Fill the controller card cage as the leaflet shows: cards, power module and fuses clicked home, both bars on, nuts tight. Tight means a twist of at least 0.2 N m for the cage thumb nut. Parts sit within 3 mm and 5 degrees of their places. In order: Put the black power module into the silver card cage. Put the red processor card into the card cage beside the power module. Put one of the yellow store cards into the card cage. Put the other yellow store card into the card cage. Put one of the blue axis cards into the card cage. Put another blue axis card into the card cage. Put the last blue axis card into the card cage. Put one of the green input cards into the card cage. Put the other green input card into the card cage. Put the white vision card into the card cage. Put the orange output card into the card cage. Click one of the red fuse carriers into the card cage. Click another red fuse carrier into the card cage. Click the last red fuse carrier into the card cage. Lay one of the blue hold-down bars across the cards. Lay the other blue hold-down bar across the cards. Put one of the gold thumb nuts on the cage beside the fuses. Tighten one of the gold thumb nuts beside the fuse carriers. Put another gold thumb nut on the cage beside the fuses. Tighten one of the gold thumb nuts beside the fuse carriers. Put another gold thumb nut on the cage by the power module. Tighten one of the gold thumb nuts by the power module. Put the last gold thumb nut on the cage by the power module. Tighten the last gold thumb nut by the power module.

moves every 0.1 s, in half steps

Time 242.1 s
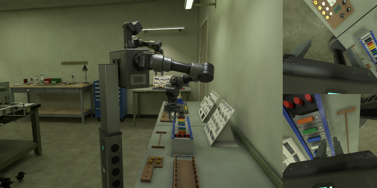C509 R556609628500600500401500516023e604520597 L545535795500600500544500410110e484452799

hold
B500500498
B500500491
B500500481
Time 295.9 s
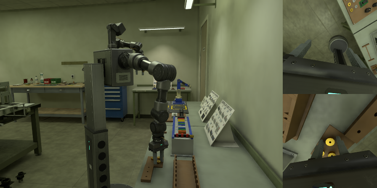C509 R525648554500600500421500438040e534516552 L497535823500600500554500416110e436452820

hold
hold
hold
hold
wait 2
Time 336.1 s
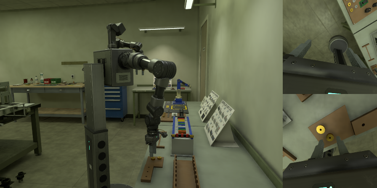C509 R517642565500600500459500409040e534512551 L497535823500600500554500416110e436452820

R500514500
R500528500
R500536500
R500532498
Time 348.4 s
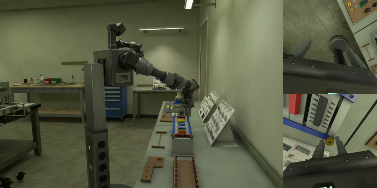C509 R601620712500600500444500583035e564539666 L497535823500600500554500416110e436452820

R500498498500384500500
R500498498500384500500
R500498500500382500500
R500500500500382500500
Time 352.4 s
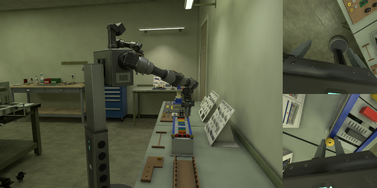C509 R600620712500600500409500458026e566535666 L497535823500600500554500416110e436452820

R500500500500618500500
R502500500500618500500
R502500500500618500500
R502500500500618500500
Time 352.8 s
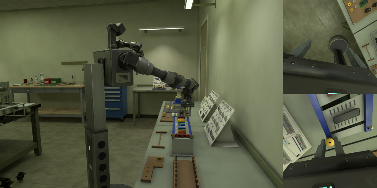C509 R600620712500600500407500537026e565537666 L497535823500600500554500416110e436452820

R502500500500618500500
R502500500500620500500
R502500500502620500500
R502500500502618500500
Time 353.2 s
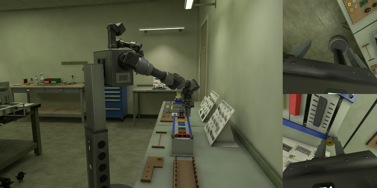C509 R600620712500600500464500593026e564540666 L497535823500600500554500416110e436452820

R502500500500618500500
R502500500500620500500
R502500500500620500500
R502500500500610500500
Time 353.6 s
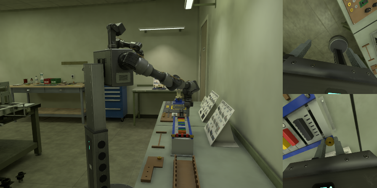C509 R600620712500600500543501590026e563542665 L497535823500600500554500416110e436452820

R502500500500572498500
R502500500500532498500
hold
hold
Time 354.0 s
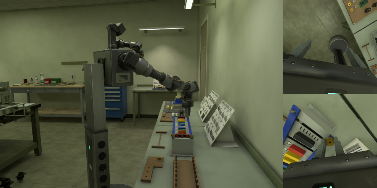C509 R600620712500600500570500571026e562543665 L497535823500600500554500416110e436452820

R502500500500498500510
R502500500500498500508
hold
hold
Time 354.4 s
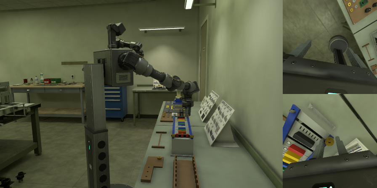C509 R601620712500600500570500572034e562543665 L497535823500600500554500416110e436452820

R498500500500492500500e496510496
R498500498500454500500
R498500500502412500500
R502498500502386500500
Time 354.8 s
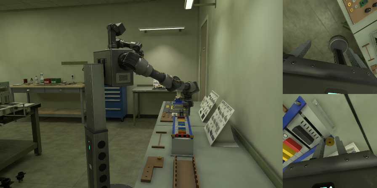C509 R600620712500600500546500589034e562544665 L497535823500600500554500416110e436452820

R500500500500380500500
R500500500500382500500
R498500500500382500500
R500498500500380500500
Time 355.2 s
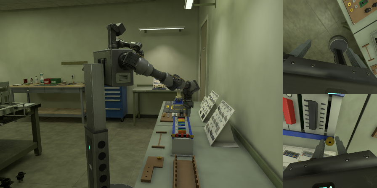C509 R601620712500600500467500594034e563541665 L497535823500600500554500416110e436452820

R498498500500380500500
R500498500500380500500
R500500500500382500500
R500500498500380500500
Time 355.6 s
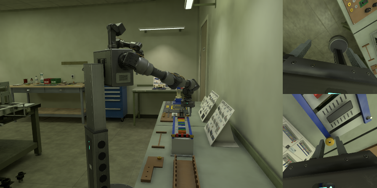C509 R600620712500600500408500540034e564538666 L497535823500600500554500416110e436452820

R500500498500380500500
R500498500500382500500
R500500500500380500500
R500500500500380500500
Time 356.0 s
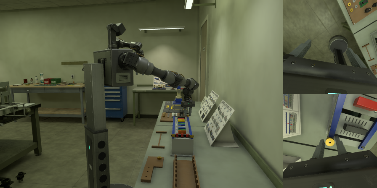C509 R600620712500600500408500460034e565536666 L497535823500600500554500416110e436452820

R500500500500380500500
R500498500502380500500
R500500500502380500500
R500500500500380500500
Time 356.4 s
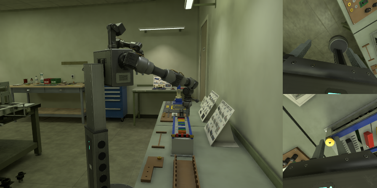C509 R601620712500600500467500406034e566534666 L497535823500600500554500416110e436452820

R500500500500380500500
R498498500500380500500
R500498500500380500500
R500498500500380500500
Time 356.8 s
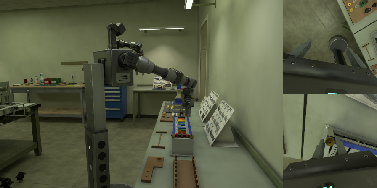C509 R600620712500600500547500412034e567531667 L497535823500600500554500416110e436452820

R500500500500380500500
R500500500502382500500
R500500500502382500500
R500500498500380500500
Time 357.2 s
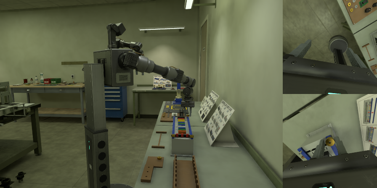C509 R600620712500600500597500474034e568528667 L497535823500600500554500416110e436452820

R500498500500388500500
R500500500500426500500
hold
hold
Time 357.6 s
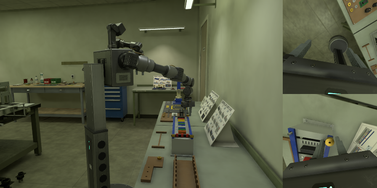C509 R601620712500600500596500528034e569526667 L497535823500600500554500416110e436452820

R500500498500500500466
hold
hold
hold
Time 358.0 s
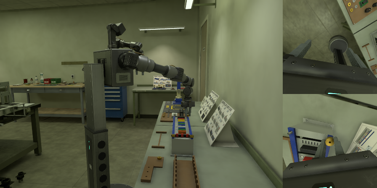C509 R600620712500600500596500528025e569526667 L497535823500600500554500416110e436452820

hold
hold
R500500500500508500500
R500500500500546500500
R500500500500588500500
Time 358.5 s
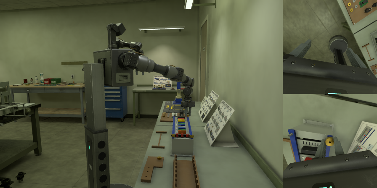C509 R600620712500600500599500517024e569526667 L497535823500600500554500416110e436452820

R500500500500614500500
R500500500500620500500
R500500500500620500500
R500500500500620500500
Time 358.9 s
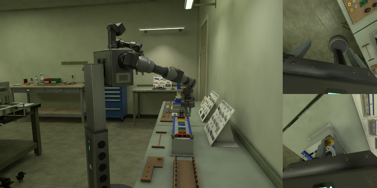C509 R600620712500600500581500441024e568529666 L497535823500600500554500416110e436452820

R500500500500620500500
R500500500500620500500
R502500500500620500500
R502500500500620500500
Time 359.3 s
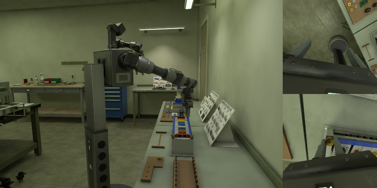C509 R600620712500600500512500401024e567532666 L497535823500600500554500416110e436452820

R502500500500620500500
R502500500500620500500
R502500500500620500500
R502500500500620500500
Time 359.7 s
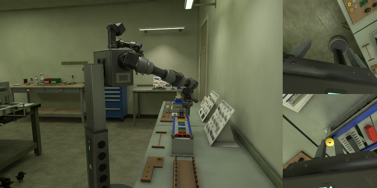C509 R600620712500600500435500424024e566535666 L497535823500600500554500416110e436452820

R502500500500620500500
R500500500500620500500
R500500500500620500500
R500500500500620500500
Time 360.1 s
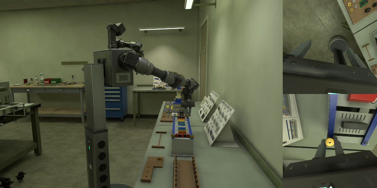C509 R600620712500600500400500496024e565537666 L497535823500600500554500416110e436452820

R500500500500620500500
R500500500500620500500
R500500500500620500500
R500500500500620500500
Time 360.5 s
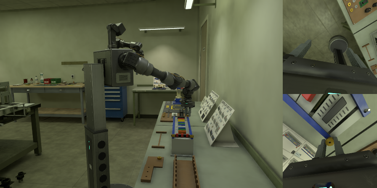C509 R600620712500600500429500571024e564539666 L497535823500600500554500416110e436452820

R500500500500620500500
R500500500500622500500
R500500500500620500500
R500500500500620500500
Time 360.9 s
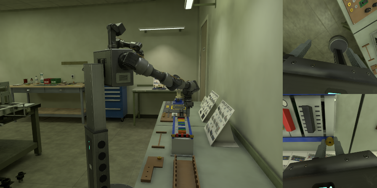C509 R600620712500600500504500600024e563542665 L497535823500600500554500416110e436452820

R500500500500620500500
R500500500502612500500
R500500500502574500500
R500500500500532500500
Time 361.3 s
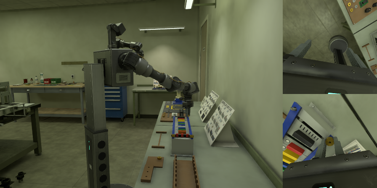C509 R600620712500600500569500573024e561545665 L497535823500600500554500416110e436452820

hold
hold
hold
R500500500500500500510e494510498
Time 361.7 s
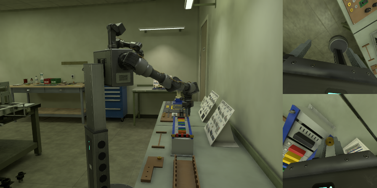C509 R600620712500600500570500571024e561545665 L497535823500600500554500416110e436452820

hold
hold
hold
hold
R500498500
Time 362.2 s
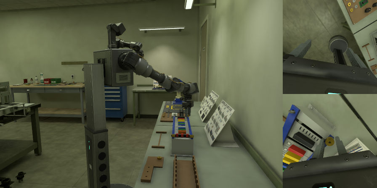C509 R600620712500600500571500571034e560546665 L497535823500600500554500416110e436452820

R500498500500476500500
R500498500500432500500
R500500500500396500500
R500500500500382500500
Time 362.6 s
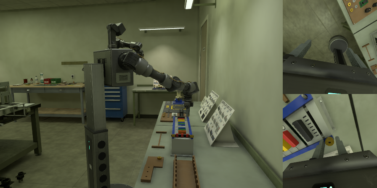C509 R600620712500600500529500596034e561544665 L497535823500600500554500416110e436452820

R500500498500380500500
R500500498500380500500
R500500498500380500500
R500500500500380500500
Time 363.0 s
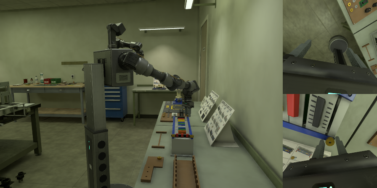C509 R601620712500600500449500586034e563542665 L497535823500600500554500416110e436452820

R500498500500380500500
R498500500500380500500
R500500500500380500500
R500498500500382500500
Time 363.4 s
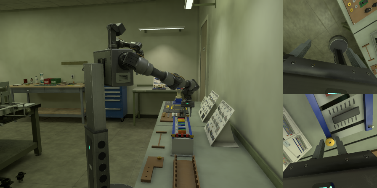C509 R601620712500600500402500521034e564539665 L497535823500600500554500416110e436452820

R500498500500382500500
R500500498500380500500
R500500500500380500500
R500498500500380500500
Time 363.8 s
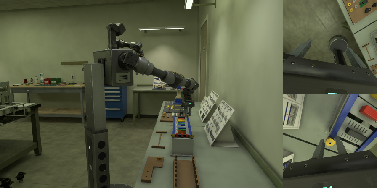C509 R601620712500600500418500443034e565537666 L497535823500600500554500416110e436452820

R500500500500380500500
R500500500500382500500
R500500500500380500500
R500498500500380500500
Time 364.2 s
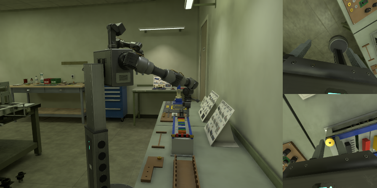C509 R601620712500600500486500401034e566534667 L497535823500600500554500416110e436452820

R500498500500380500500
R500500500500380500500
R498500500500380500500
R500498500502380500500
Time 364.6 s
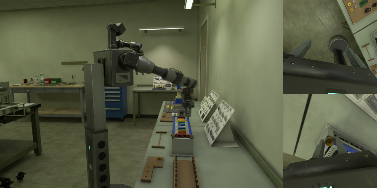C509 R600620712500600500563500422034e567532667 L497535823500600500554500416110e436452820

R500498500502380500500
R500500498500380500500
R500500500500380500500
R500500500500380500500
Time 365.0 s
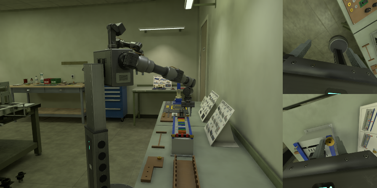C509 R600620712500600500600500494034e568529667 L497535823500600500554500416110e436452820

R500500500500406500500
R500498500500448500500
hold
hold
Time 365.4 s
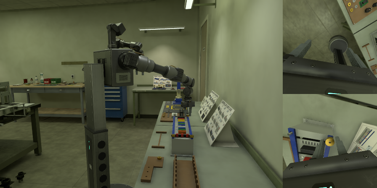C509 R600620712500600500596500527034e569527667 L497535823500600500554500416110e436452820

R500500498500502500466
hold
hold
R500500500
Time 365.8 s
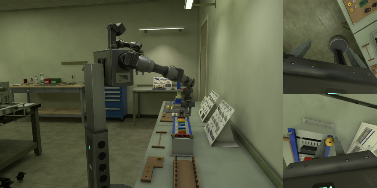C509 R600620712500600500596500526026e569527667 L497535823500600500554500416110e436452820

hold
hold
R500500500500524500500
R500500500500568500500
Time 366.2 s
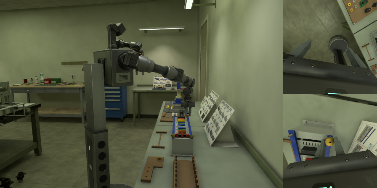C509 R600620712500600500599500516026e569527667 L497535823500600500554500416110e436452820

R500500500500604500500
R500500500500618500500
R500500500500620500500
R500500500500622500500
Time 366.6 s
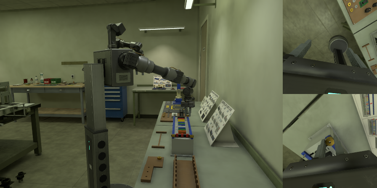C509 R600620712500600500580500440026e568530667 L497535823500600500554500416110e436452820

R500500500500622500500
R502500500500620500500
R502500500500620500500
R502500500500620500500
